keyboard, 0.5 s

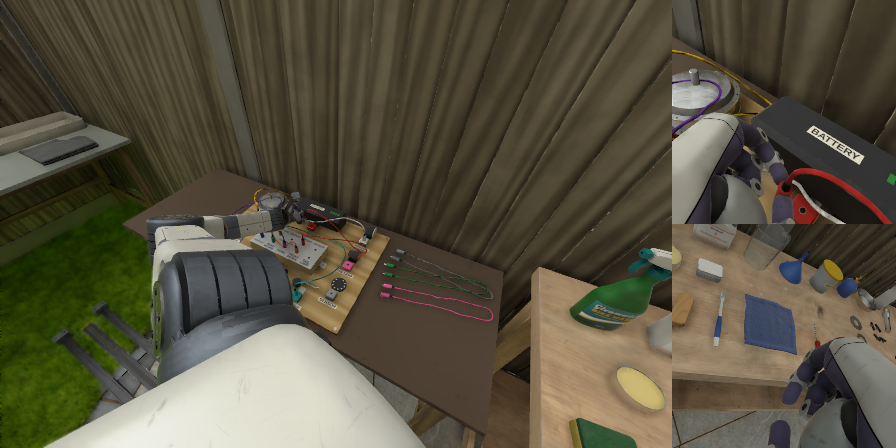R 538 355 -305, 0 100 -1, 85 0 52, 6, tips 18 32 106, 18 62 108, 7 44 74, -10 40 66, -22 39 59. L -119 678 746, 60 74 30, 45 0 -89, 1, tips 14 -35 106, 19 -57 109, 6 -45 63, -11 -43 56, -22 -42 51. Base. Head 58 43. Camera 1557, 0 69 73, 100 0 0

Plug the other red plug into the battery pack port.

L> d16 f10 w8 i1 e2 l2 x1
